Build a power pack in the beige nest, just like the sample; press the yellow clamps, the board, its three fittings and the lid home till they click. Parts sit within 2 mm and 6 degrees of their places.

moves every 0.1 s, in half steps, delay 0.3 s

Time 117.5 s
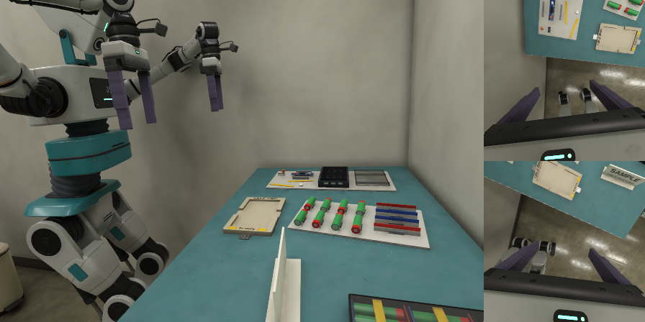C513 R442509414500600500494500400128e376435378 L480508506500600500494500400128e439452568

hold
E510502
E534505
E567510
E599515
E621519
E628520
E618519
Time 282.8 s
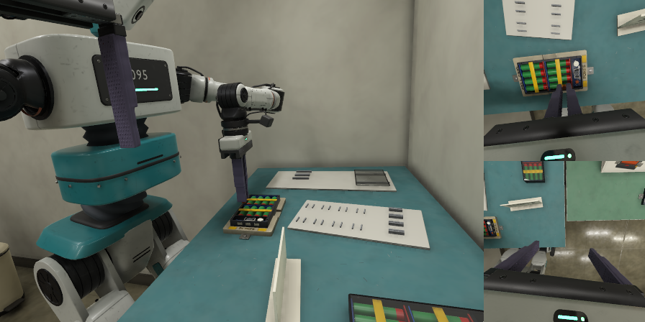C513 R462509315500600500454500411128e387435308 L496565420500600501472501404011e527503491

L497508495500502500500
hold
hold
L502500500498500500500
hold
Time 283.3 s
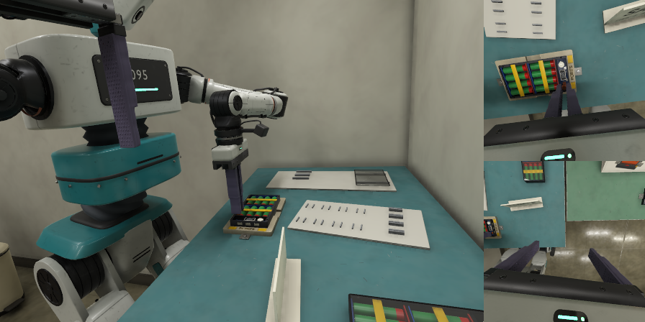C513 R462509315500600500454500411128e387435308 L493569413500600501469501405011e528506480

hold
hold
L500508500
L498516500
L498518500
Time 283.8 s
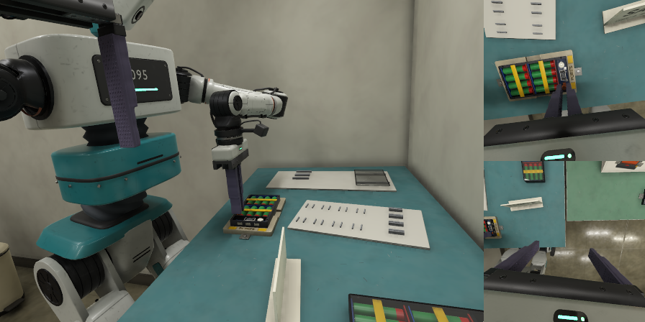C513 R462509315500600500454500411128e387435308 L494569413500600500469500405011e528506480

L500514498
L500510498
L500506500500500500507
hold
hold
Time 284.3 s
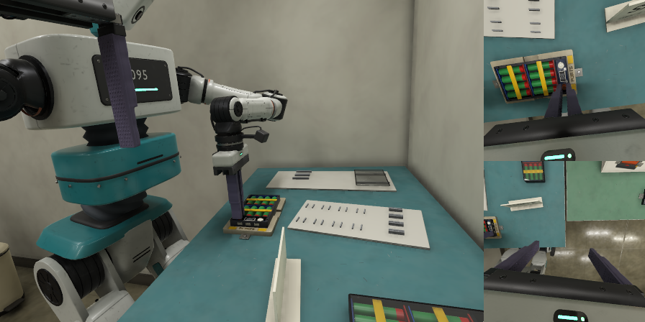C513 R462509315500600500454500411128e387435308 L494572413500600500469500405011e527508480

hold
hold
L500494500
L502490500
L502492498
hold
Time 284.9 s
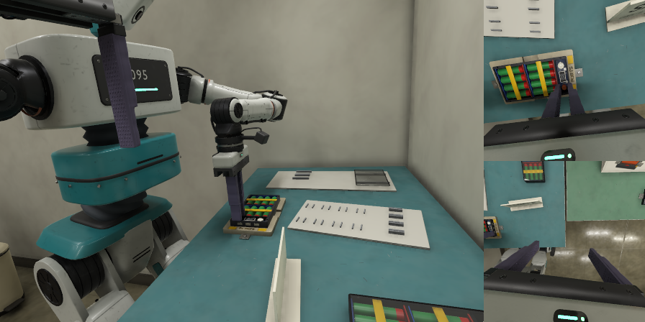C513 R462509315500600500454500411128e387435308 L494573413500600500469500405018e527508480

hold
L500500500500500500482
hold
hold
hold
hold
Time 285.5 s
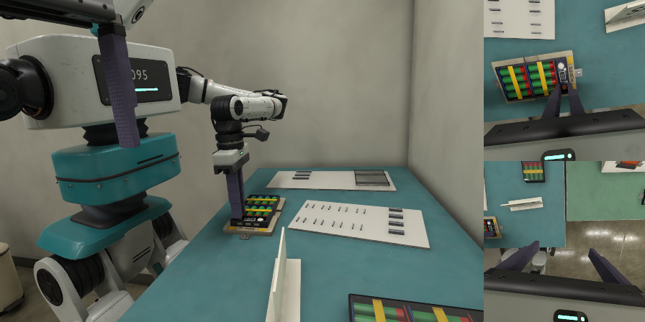C513 R462509315500600500454500411128e387435308 L494571413500600500469500405018e528508480

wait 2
L500504500
L500508500
L500512500
L500514500
L500520500
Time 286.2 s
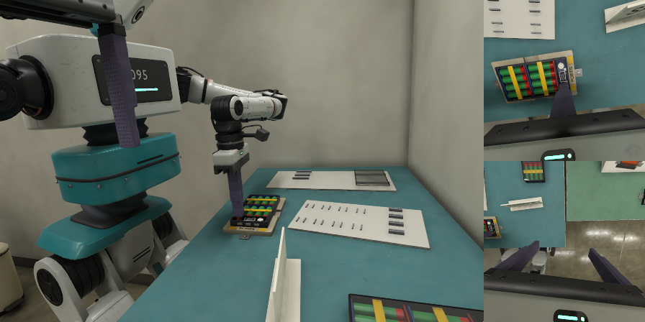C513 R462509315500600500454500411128e387435308 L494572413500600500469500405000e528508480

L500524502
L500524502
hold
hold
L500500500
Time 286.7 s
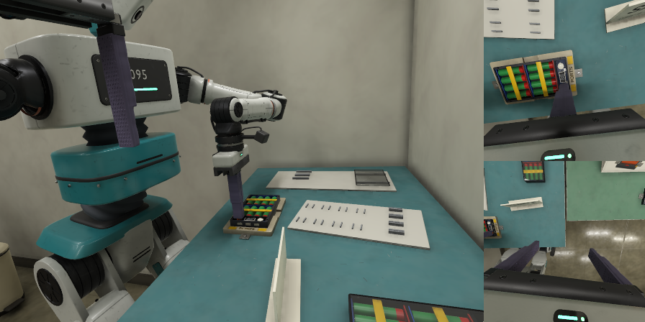C513 R461509315500600500454500411128e387435308 L494573413501600499469500405000e527508480

L505476503502498502500
L533458517500488500500
L565456532498478498500
L592470546500468498500
L611482555500460498540
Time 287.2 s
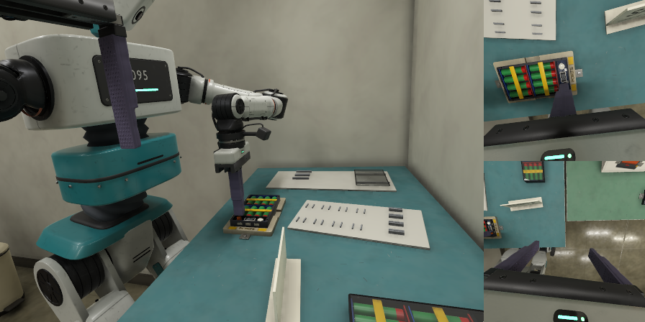C513 R462509314500600500454500411128e387435308 L495569413500600500471500404000e528507480

L616488558501456496540
L616492558501456496540
L616496558501458496540
L618498558501458496540
L618500558501456496540
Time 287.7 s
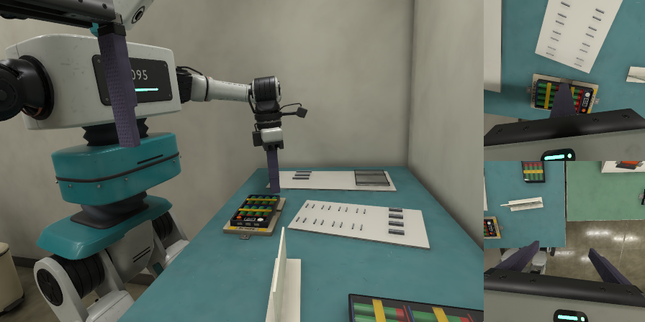C513 R462509315500600500454500411128e387435308 L523563427502600500505500400000e525499501

L618502558501456494540
L616504558501456494540
L616506558501456496540
L618508558503458497540e510492484
L618510558503458495540
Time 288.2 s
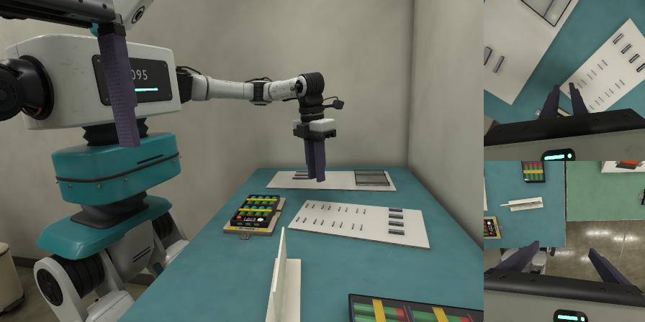C513 R462509315500600500454500411128e387435308 L555563444504600502545500411036e521496511

L619512556503456495527
L615514555503456495500
L600518548503458495500
L584520539503460495500
L560520527503468497500
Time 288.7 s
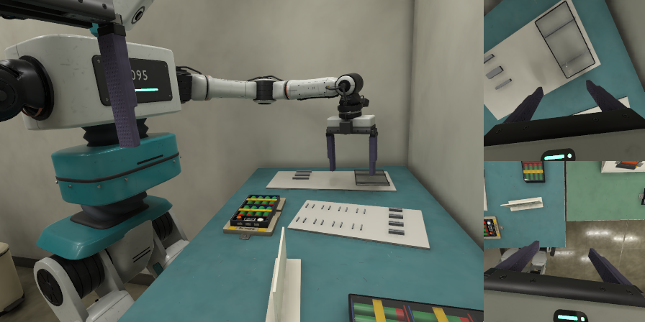C513 R462509315500600500454500411128e387435308 L587565461504600506578501437111e524496505

L538518514503476497500
L522514505503486497500
L510508500503494497500
L504506499
hold
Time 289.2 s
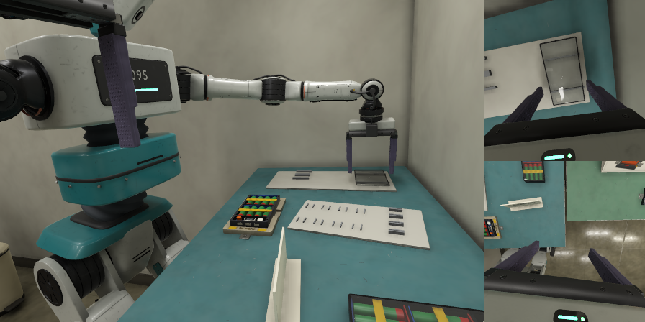C513 R462509315500600500454500411128e387435308 L603571470503600509593501464111e530496486

hold
L500500500
hold
hold
L500510500
L498520500
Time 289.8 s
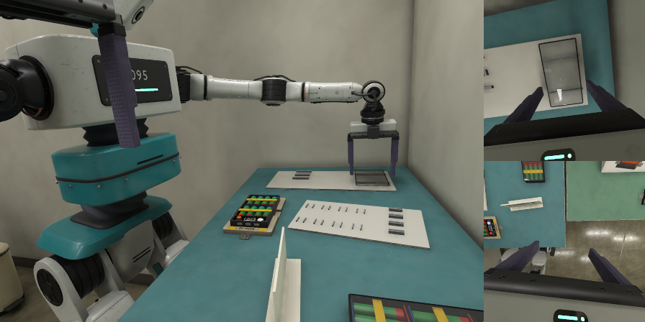C513 R462509315500600500454500411128e387435308 L604571470504599510594500465111e530497484

L498524500
L500520500
L500512500
L500506500500500500482
hold
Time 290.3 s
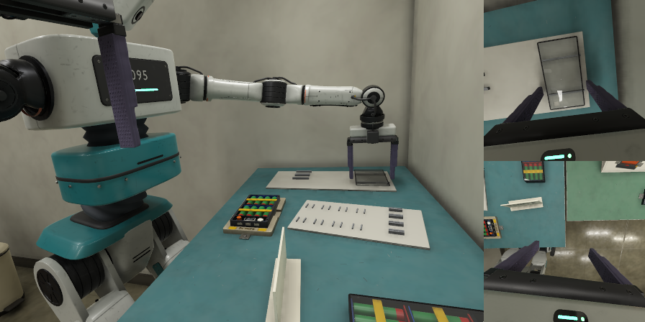C513 R462509315500600500454500411128e387435308 L604576470504599510594500465111e530498483

hold
hold
hold
hold
L500496500500500500495
